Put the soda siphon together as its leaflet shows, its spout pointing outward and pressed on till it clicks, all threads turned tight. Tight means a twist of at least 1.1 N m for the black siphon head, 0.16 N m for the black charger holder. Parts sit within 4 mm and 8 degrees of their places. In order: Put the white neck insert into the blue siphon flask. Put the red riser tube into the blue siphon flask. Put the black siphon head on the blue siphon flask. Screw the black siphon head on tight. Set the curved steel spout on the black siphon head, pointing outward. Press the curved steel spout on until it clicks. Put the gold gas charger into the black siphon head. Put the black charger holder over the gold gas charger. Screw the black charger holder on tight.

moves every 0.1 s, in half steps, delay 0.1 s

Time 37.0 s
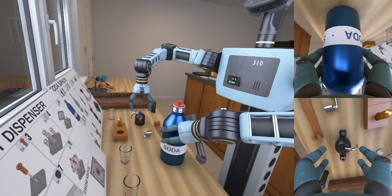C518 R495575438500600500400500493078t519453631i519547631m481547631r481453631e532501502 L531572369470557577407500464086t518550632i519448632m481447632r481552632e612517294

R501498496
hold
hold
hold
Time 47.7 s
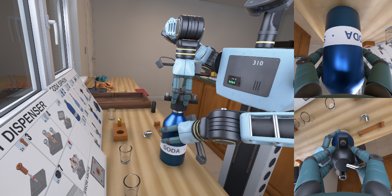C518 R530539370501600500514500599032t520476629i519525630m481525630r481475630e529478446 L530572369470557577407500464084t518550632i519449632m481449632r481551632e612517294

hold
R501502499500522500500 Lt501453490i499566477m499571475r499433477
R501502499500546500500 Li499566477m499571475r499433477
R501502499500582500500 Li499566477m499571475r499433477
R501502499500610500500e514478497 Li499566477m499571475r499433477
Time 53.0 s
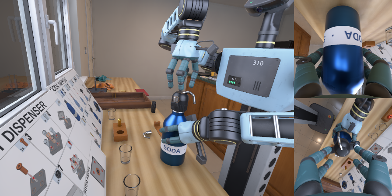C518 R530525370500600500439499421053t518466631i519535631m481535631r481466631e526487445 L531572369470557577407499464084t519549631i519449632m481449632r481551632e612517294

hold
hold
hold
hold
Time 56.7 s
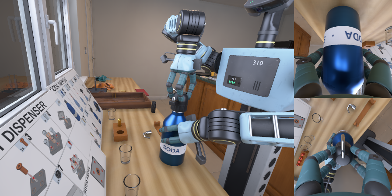C518 R530535370500600500572500570031t519478629i519524630m481526630r481475630e530476447 L530572369470557577407499464084t518550631i519449632m481449632r481551632e612517294

R504502501500642500500
R503502500501642501500
R503502500501640501500
R501502499501620501500
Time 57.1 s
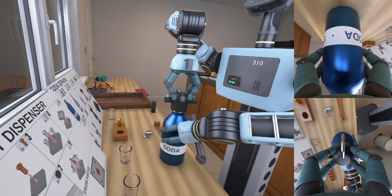C518 R530535371500600500600500498031t519478629i519524630m481526630r481475630e533471446 L530572369470556577407499464084t518550631i519449632m481449632r481551632e612517294

R503502500500596500500t499527488i501456474m501455473r501545473
R501502499500562500500t500510497i500483494m500482494r500518494
Rt500499500i500501500m500501500r500499500
Rt500497500i500503500m500503500r500497500
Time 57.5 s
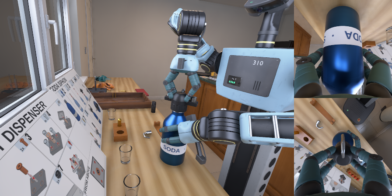C518 R530535371500600500587500450033t520476629i519525630m481527630r481474630e536468446 L531572369470556577407500464084t518549631i519449632m481449632r481551632e612517294

Rt500496500i500504500m500505500r500496500
Rt499492500i500508500m500508500r500493500
Rt499491501i500509500r500492500
Rt499491502i500506501m500503501r500495501
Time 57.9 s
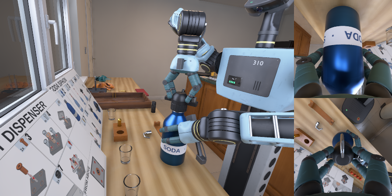C518 R530536370500600500585500447045t519470630i519531630m481533630r481468630e536468445 L531572369470557577407500464084t518549631i519449632m481449632r481551632e612517294

Rt499497501i500504501
hold
R501498501t500502500r500501500
R501480501i500502500
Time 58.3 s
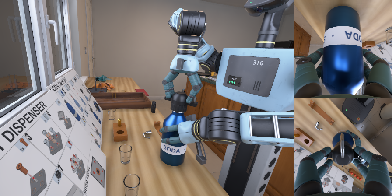C518 R530535370500600500585500447054t518464631i519534631m481534631r481465631e536468445 L531572369470557577407500464084t518549631i519449632m481449632r481551632e612517294

R501462501500498500500
R500450500500492500500i500501500
R500450500500484500500i500499500
R500464500500474500500
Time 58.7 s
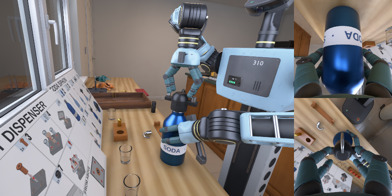C518 R530530370500600500586500449054t519466631i519536631m481534631r481465631e537467446 L531572369470557577407500464084t518549631i519449632m481449632r481551632e612517294

R500480503500460500500
R500492503500428500500e492510500
R500498503500398500500e486516500
R500498500500376500500
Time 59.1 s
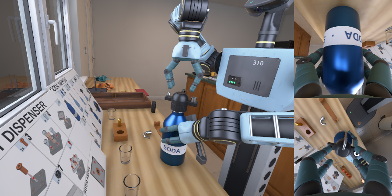C518 R530526370500600500597500475054t519466631i519535631m481534631r481465631e537467446 L531572369470557577407500464084t518549631i519449632m481449632r481551632e612517294

R500500500500366500500
R500500500500362500500
R500500500500360500500
R500500503500360500500
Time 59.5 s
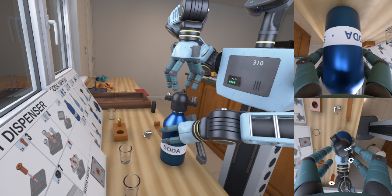C518 R530526370500600500588500547054t519466631i519535631m481534631r481465631e534471446 L531572369470557577407500464084t518549631i519449632m481449632r481551632e612517294

R500500503500358500500
R500500503500358500500e486524498
R501500501500360500500
R500500500500360500500
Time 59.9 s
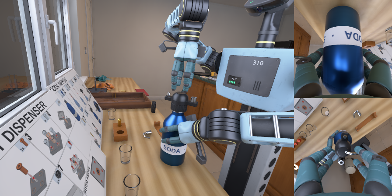C518 R530526370500600500529500596054t519466631i519535631m481534631r481465631e531476446 L531572369470557577407500464084t518549631i519449632m481449632r481551632e612517294

R500500500500360500500
R500500500499360499500
R500500503500360500500
R500500503500360500500e491520497
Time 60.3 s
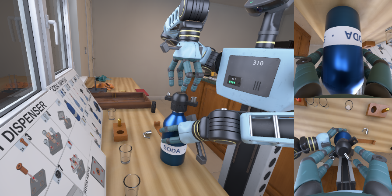C518 R530526370500600500453500588054t519466631i519535631m481534631r481465631e529480446 L531572369470557577407500464084t518549631i519449632m481449632r481551632e612517294

R500500503500360500500
R500500500501360499500
R500500500501360499500
R500500500500358500500
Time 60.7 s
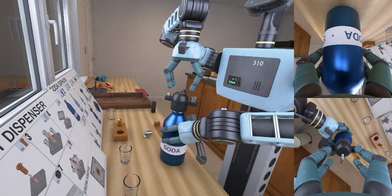C518 R530526370500600500405500530054t519466631i519535631m481534631r481465631e527483446 L531572369470557577407500464084t518549631i519449632m481449632r481551632e612517294

R500500500499358499500
R500500503500360500500e494516497
R500500503500364500500
R500500503500382500500
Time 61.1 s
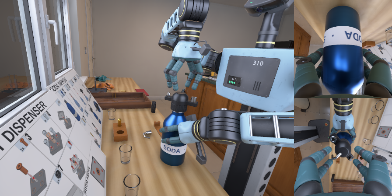C518 R530526370500600500412500453054t519466631i519535631m481534631r481465631e526487445 L531572369470557577407500464084t518549631i519449632m481449632r481551632e612517294

R501500501500406500500
R500500500500440500500
R500500500500468500500 Lt501452491i499565478m499571476r499434478
hold
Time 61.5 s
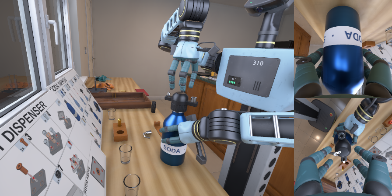C518 R530526370500600500444500417054t519466631i519535631m481534631r481465631e525488445 L531572369470557577407500464084t518549631i519449632m481449632r481551632e612517294

hold
hold
hold
R500516503501498499500
R500532503
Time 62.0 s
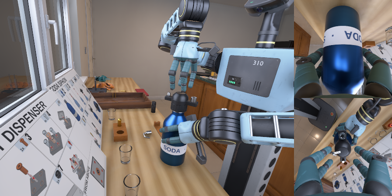C518 R530526370500600500447500415054t519466631i519535631m481534631r481465631e525489444 L531572369470557577407499464084t519549632i519449632m481449632r481551632e612517294

R500552503
R501562501500498500500
R501558501
R501546501t500506500i500494500m500494500r500506500
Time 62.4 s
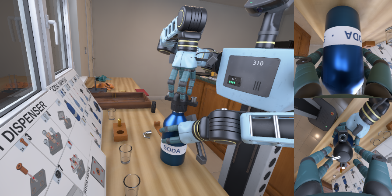C518 R530534370500600501448501414054t519466631i519535631m481534631r481465631e524492445 L531572369470557577407499464084t519549632i519449632m481449632r481551632e612517294

R501528501t500512500i500488500m500488500r500512500
Rt500512500i500488500m500488500r500512500
Rt500505499i500492498m500492498r500508498
R500502503t500519493i500471488m500469487r500529488
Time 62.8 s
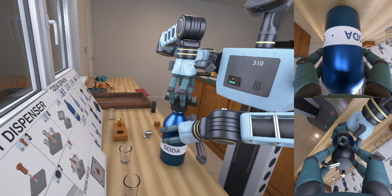C518 R530539370500600501449501414038t519474632i519528632m481528632r481473632e523494445 L531572369470557577407499464084t519549632i519449632m481449632r481551632e612517294

Rt500533483i500452470m500451469r500548470
R500500503500504500500t500539477i500446459m500445457r500553459
R500500503500522500500t500537478i500447460m500446458r500552460
R500500503500546500500
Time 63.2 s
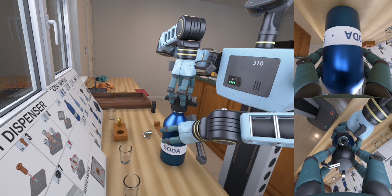C518 R530539370500600500448500415033t519476630i519526630m481526631r481476630e523495446 L531572369470557577407499464084t519549632i519449632m481449632r481551632e612517294

R499500501500582500500t499536479e503486500
R499500501500610500500
R499500501500628500500
R500500503500636500500
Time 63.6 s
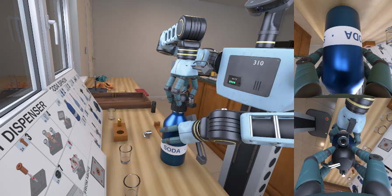C518 R530539370500600500416500446033t519476629i519526630m481526631r481476630e523493446 L531572369470557577407500464084t519549632i519449632m481449632r481551632e612517294

R500500503500640500500
R500500503500642500500e506482503
R499500504500642500500
R499500504500642500500
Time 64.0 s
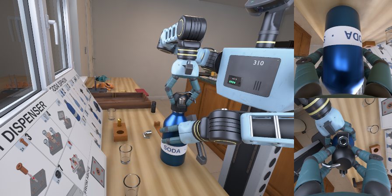C518 R530539370500600501402500520033t519476629i519526630m481526631r481476630e524491446 L531572369470557577407499464084t519549632i519449632m481449632r481551632e612517294

R500500506500642500500
R500500506500642500500
R500500506500640500500e507478504
R500500506500640500500
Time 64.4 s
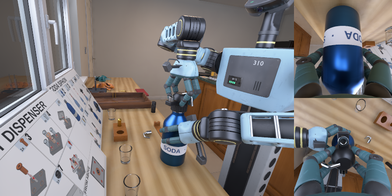C518 R530539370500600501445500584033t519476629i519526630m481526631r481476630e525488446 L531572369470557577407499464084t519549632i519449632m481449632r481551632e612517294

R503500506500640500500
R503500506501642501500
R503500506501642501500
R503500506501642501500
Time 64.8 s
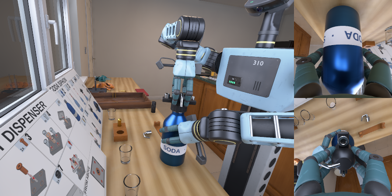C518 R530539370501600500520500598033t519476629i519525630m481526631r481476630e526484447 L531572369470557577407499464084t519549632i519449632m481449632r481551632e612517294

R503500506501640501500e513474498
R504500504500640500500
R504500504501640501500
R504500504501642501500
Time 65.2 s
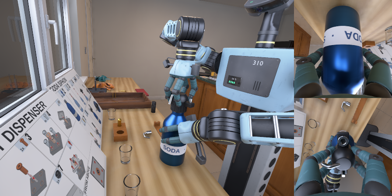C518 R530539370500600500583500555033t519476629i519525630m481526631r481475630e528480447 L530572369470557577407499464084t519549632i519449632m481449632r481551632e612517294

R504500504501642501500
R504500501500638500500e518472495
R504500501500620500500
R504500501500594500500t499529486i501456473m501454472r501543474
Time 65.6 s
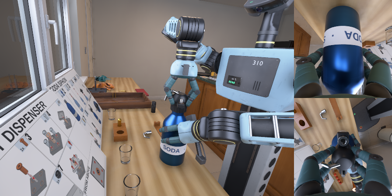C518 R530539371500600500598500481033t519476629i519525630m481526631r481476630e530476447 L530572369470557577407499464084t519549632i519449632m481449632r481551632e612517294

R504500501501560499500t500510497i500483495m500482495r500517495
Rt500499500i500501500m500501500r500499500
Rt500497500i500503500m500503500r500497500
R503500500501504501500t500496500i500505500m500505500r500496500
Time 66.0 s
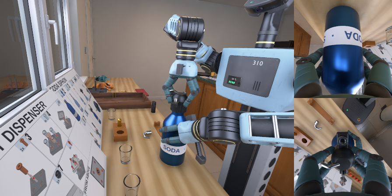C518 R530539371501600500586499450037t519473630i519527631m481527631r481473630e532474446 L530572369470557577407499464084t519549632i519449632m481449632r481551632e612517294

Rt500493501i500508500m500507500r500493500
Rt499492501r500492500
R500500500500500500500t499495501i500504500r500495500
hold
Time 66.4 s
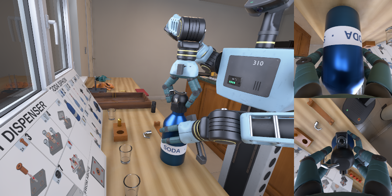C518 R530539370500600501586500449052t519466631i519534631m481534631r481466630e532473446 L531572369470557577407499464084t519549632i519449632m481449632r481551632e612517294

hold
R500496503t500501500
R500472503
R500448503
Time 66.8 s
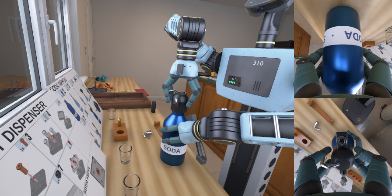C518 R530539371500600501586500449053t518465631i519534631m481535631r481465630e532473446 L531572369470557577407499464084t519549632i519449632m481449632r481551632e612517294

R500432500500492500500
R500434500500484500500
R500452500500472500500
R500472500500458500500
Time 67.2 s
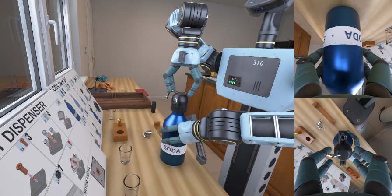C518 R530529370500600500588500453053t518466631i519534631m481535631r481465630e534471447 L531572369470557577407499464084t519549632i519449632m481449632r481551632e612517294

R500486500500428500500
R500496503500398500500
R500498503500376500500
R500500503500366500500
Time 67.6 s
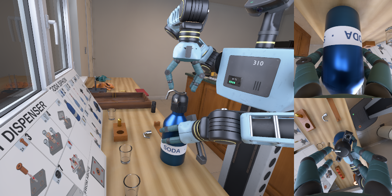C518 R530527370500600500600500493053t518466631i519534631m481535631r481465630e533472447 L531572369470557577407499464084t519549632i519449632m481449632r481551632e612517294

R500500500500362500500e486524498
R500500500500360500500
R500500500501360499500
R501500501500360500500
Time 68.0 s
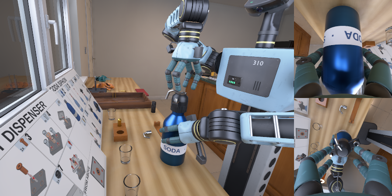C518 R530527370500600500576500565053t518466631i519534631m481535631r481465630e530476447 L531572369470557577407499464084t519549632i519449632m481449632r481551632e612517294

R500500503499360499500
R500502503499360499500
R499500501500360500500e490522496
R500500500500358500500
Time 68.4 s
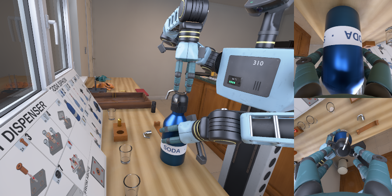C518 R530527371500600500509500600053t518466631i519534631m481535631r481465630e528481446 L531572369470557577407499464084t519549632i519449632m481449632r481551632e612517294

R500500500500358500500
R501500501500360500500
R500500503500360500500
R500500503499360499500e494516494
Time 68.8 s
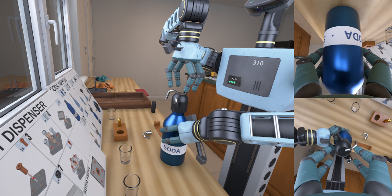C518 R530527370500600500435500576053t518466631i519534631m481535631r481465630e526484446 L531572369470557577407499464084t519549632i519449632m481449632r481551632e612517294

R499502501501360499500
R500500500500360500500
R500500500500360500500
R500500500499358499500
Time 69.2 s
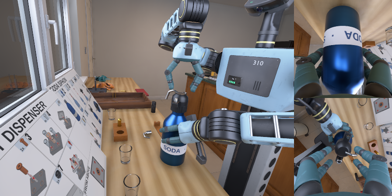C518 R530527370500600501400500509053t518466631i519534631m481535631r481465630e526487445 L531572369470557577407499464084t519549632i519449632m481449632r481551632e612517294

R501500501500358497500
R501500501500362500500
R500500503500382500500
R499500501500406500500
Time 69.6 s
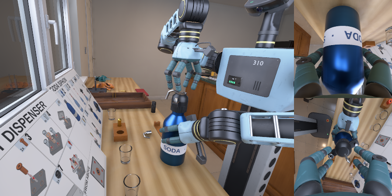C518 R530527370500600500423500436053t518466631i519534631m481535631r481465630e525490444 L531572369470557577407499464084t519549632i519449632m481449632r481551632e612517294

R499500501500440500500
hold
hold
hold
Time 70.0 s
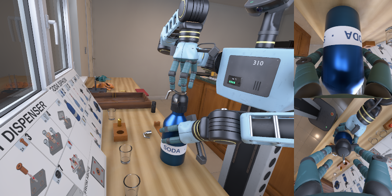C518 R530527370500600500448500414053t518466631i519534631m481535631r481465630e524492444 L531572369470557577407499464084t519549632i519449632m481449632r481551632e612517294

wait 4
R500500503
hold
hold
hold
R499512501500498500500
R500524500500496500500
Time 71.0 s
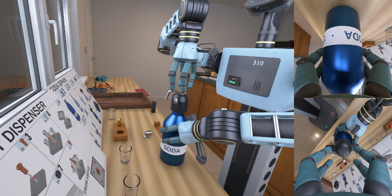C518 R530527371500600500449500414053t518466631i519534631m481535631r481465630e524492444 L531572369470557577407499464084t519549632i519449632m481449632r481551632e612517294

R500538500e496510504
R501544501
R500542503
R501534501t500506500i500494500m500494500r500506500
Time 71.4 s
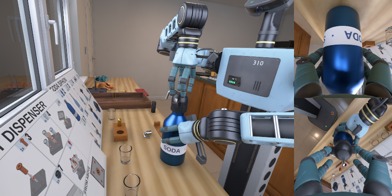C518 R530532371500600500450500413053t518466631i519534631m481535631r481465630e524493445 L531572369470557577407499464084t519549632i519449632m481449632r481551632e612517294

Rt500512500i500488500m500488500r500512500
Rt500512500m500488500
Rt500504499i500494499m500494499r500506499
R500502503t500518493i500471489m500471489r500526490
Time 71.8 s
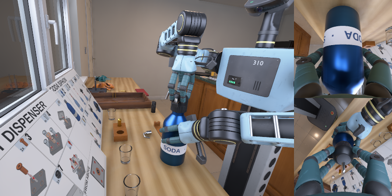C518 R530536371500600500450500413039t518473631i519528631m481528631r481473631e523495445 L531572369470557577407499464084t519549632i519449632m481449632r481551632e612517294

Rt500532484i500452471m500452471r500546473
R500502503500502500500t500538478i500446459m500446459r500552462
R500502503500520500500
R500500503500546500500t499535480
R500500503501582499500i500447461
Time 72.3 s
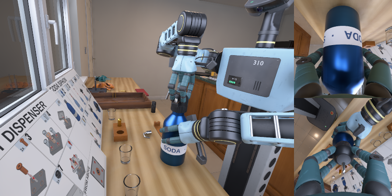C518 R530536370500600500448500415033t520477629i519526630m481525630r481476630e523495445 L531572369470557577407499464084t519549632i519449632m481449632r481551632e612517294

R499502501501610499500m500448460r500550463
R500502503500628500500
R499502504500636500500
R499502504500640500500
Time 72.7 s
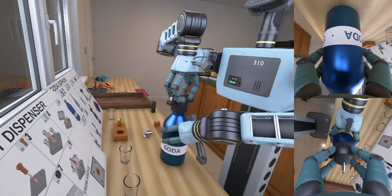C518 R530536370500600500412500452033t520477629i519526630m481525630r481476630e523494445 L531572369470557577407500464084t519549632i519449632m481449632r481551632e612517294

R497502503499642499500
R497502503500642500500e504482504
R499502504500642500500i500447460
R499502504500642500500
